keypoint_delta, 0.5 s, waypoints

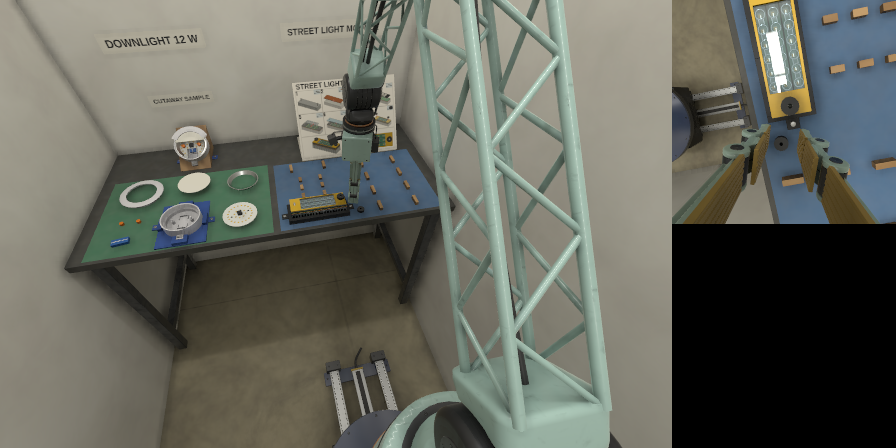R 61 667 747, -1 100 0, 12 0 99, 40. Camera 755, 0 74 67, 100 0 0

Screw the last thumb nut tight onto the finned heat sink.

R527539495511501501491500501
